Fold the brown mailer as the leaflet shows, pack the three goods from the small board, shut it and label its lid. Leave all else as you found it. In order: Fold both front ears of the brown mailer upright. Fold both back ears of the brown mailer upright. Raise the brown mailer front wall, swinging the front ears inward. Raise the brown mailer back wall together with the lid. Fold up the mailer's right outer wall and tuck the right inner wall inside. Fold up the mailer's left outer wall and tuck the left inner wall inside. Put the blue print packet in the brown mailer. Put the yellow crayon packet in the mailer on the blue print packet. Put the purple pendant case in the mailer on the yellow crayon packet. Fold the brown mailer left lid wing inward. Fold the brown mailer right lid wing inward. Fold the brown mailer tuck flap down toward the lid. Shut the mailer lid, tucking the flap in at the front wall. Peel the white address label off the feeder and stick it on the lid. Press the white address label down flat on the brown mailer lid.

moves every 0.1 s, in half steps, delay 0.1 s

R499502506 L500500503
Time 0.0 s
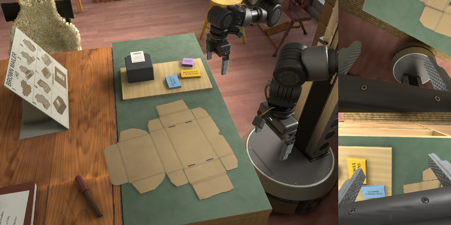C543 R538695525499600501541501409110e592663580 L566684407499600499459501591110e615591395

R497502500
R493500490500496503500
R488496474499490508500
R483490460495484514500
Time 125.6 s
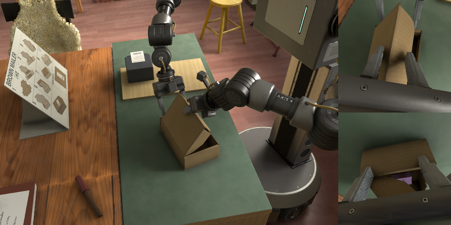C543 R494712475519588457590502544080e486634561 L509691453454573550588528539037e588645382

L514542505485500531500e554540485
L511540505487500529500
L507538502487498527500
L504536502489498523500
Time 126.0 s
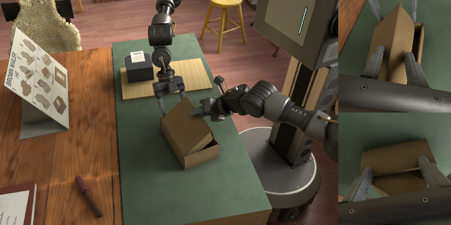C543 R494712475519588457590502544080e486634561 L513697455437565543578552535037e598654380

L501534502490500520500
L500532500491500519500
L496524498494500512500
hold
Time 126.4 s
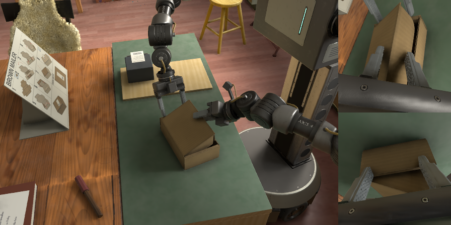C543 R494712475519588457590502544080e486634561 L515703456427557538568566531037e605664381

hold
R498516494 L496510498507498485500
L499510498515498469503
L502512499517500463500
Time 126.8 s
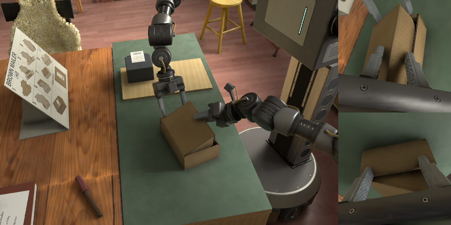C543 R494712475519588457590502543080e486634561 L516703456428558538569565531038e605664381

L502516499516500461504
L502520499518500460500
R498514494 L502522499518500460500
R497502500 L500524500515500467500
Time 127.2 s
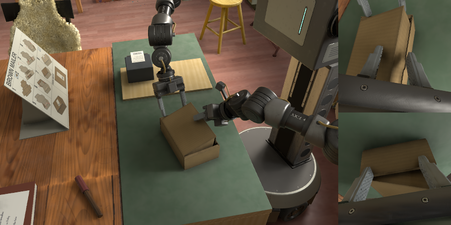C543 R494712475519588457590502543080e486634561 L517704457445570546583540538042e597657381

R498486507503502498500 L499524498512500472500
R497470512 L499524498511500477500
R494460519500504497500 L498520501507500482500e494488499
R484454529499502498500 L498522501507500485500e494488499
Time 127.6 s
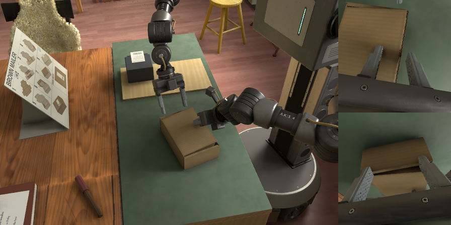C543 R494709476519589458590501543080e485631563 L518708457461575553589518541042e592655383

R472452543498498501460 L497522500505500486500e499494498
R461458568497488510460 L497518500
R451466593494478519460e495448615 L496506498500500497460
R444480610492470526468e503456632 L495486496498500497460
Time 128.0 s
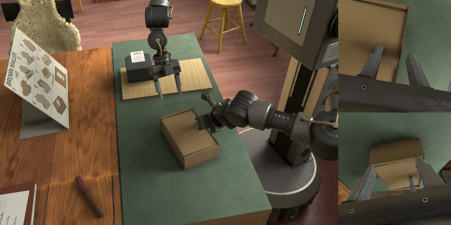C543 R489698486518588457589504545062e483624574 L518711457467576556591509542042e589654384

R445492615490466530500e513468637 L489466488496500495460
R445498615488462531500 L469462461487500489461
R445496617488462531500 L452474431477500482500
R444496616486462532500 L440480415472498478500
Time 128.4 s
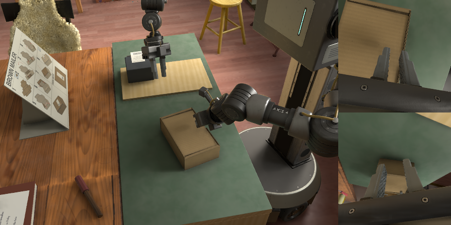C543 R478695511509588453573526563030e485619599 L516705453470579553591507541010e586649384

R444500616485462531500 L440482415471498477500e440408529
R445500615483464527500 L448484426475498479500e445402530
R445502615479464525500 L459486444481500484500e459420525
R445504615476464525500 L477496465488500491500e486454508
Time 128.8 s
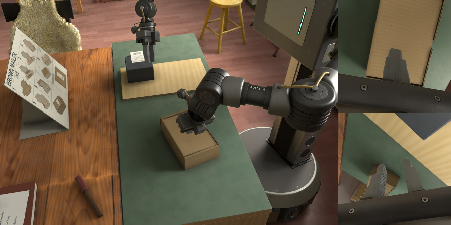C543 R467693536504584445545547576030e493620623 L505700436482592536591501541000e571632392

R446502612475464523500 L488500487
R447504611474464522500
R447506611473464520500
R446506606475466521500
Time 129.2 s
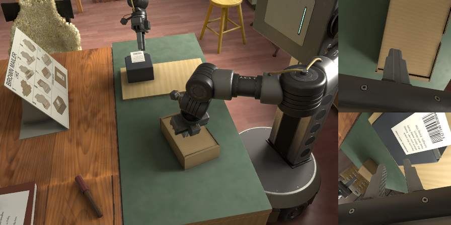C543 R457693561507573432515567573030e502623637 L502699432486594531591500541000e567627395

R453510594479468518500
R470524554484478512500
R485536516492488506500
R493530498
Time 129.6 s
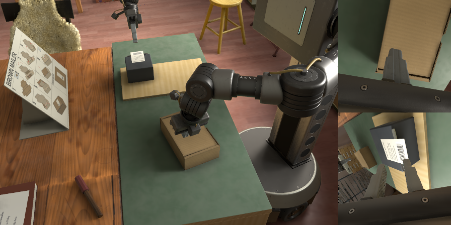C543 R448695580514562423491578562030e500626634 L502699433486594531591500542000e567627395

hold
hold
hold
hold
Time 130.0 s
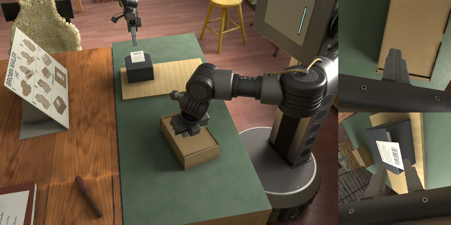C543 R448698579515562423489579561030e499628632 L502699432486594531591500542000e567627395

hold
R494504502
L493506498
R493504500
hold
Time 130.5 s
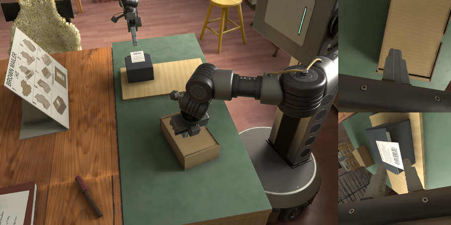C543 R448698580514562423489579561030e499628632 L502699432486594531591500541000e567627395

hold
hold
R497520492
R500536483
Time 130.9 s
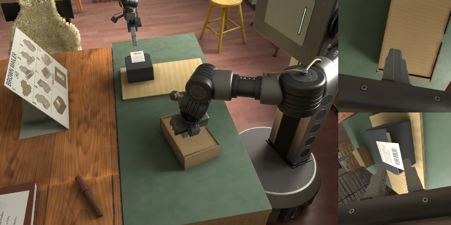C543 R448698579514562423489579561030e499628632 L502699432486594531591500541000e567627396

R499536476
R498526474
R500516473
R500510473
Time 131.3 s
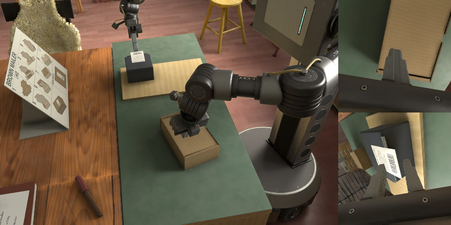C543 R449704574515562423489579561030e498632631 L502699432486594531591500541000e567627396

R500506483
hold
hold
R494504502498500501493
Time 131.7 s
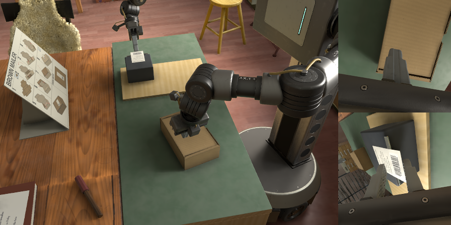C543 R449705571515562423489579561030e498632631 L502699432486594531591500541000e567627396

hold
hold
R495504496500500500493
hold
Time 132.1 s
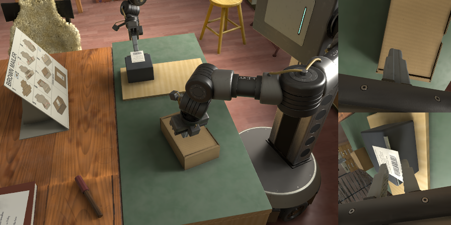C543 R449705572514562423489579561018e498632631 L502699432486594531591500541000e567627396

R495504494500500500493
hold
R496506498500500497496
L496504498
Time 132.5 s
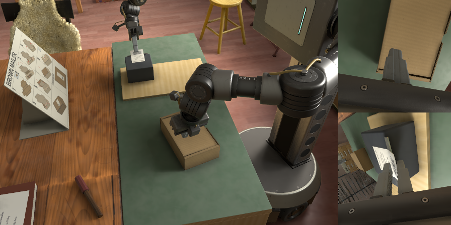C543 R449705571514562423488579561005e498633631 L502699432486594531591500541000e567627396

R497506502500500500497
hold
hold
L493504500
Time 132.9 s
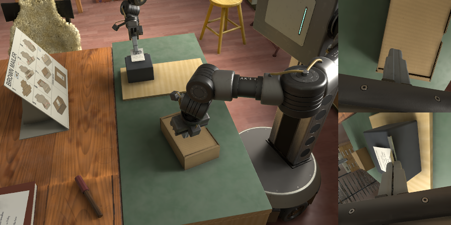C543 R449704570514561422488579560000e498632631 L502699432486594531591500541000e567627395

hold
hold
hold
hold
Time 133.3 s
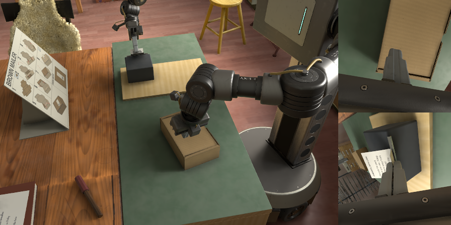C543 R449704570514561422488580560000e498633631 L502699432486594531591500542000e567627395

hold
Re518506529
R494512505
Re518512524
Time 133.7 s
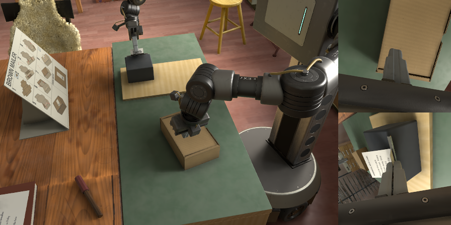C543 R449704570514561422489580559000e498634631 L502699432486594531591500542000e567627395

Re515516524
R492514506e515518521
R491514504e515516521
R489514505e517518520
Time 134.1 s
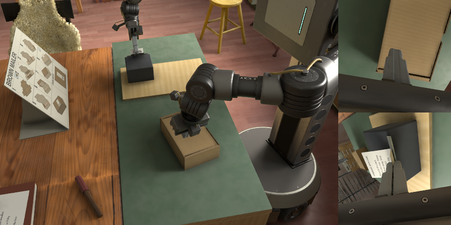C543 R449704571514561422489580560000e497638629 L502699432486594531591500542000e567627396

R489508505e518512524
R490494507
R489474508
R492452509
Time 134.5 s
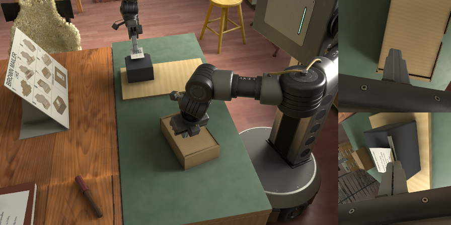C543 R449702572514561422489579560000e497641627 L502699432486594531591500542000e567627396

R491440502503502500500
R489438478506502505500
R487450445511504512500
R484476407517506517500
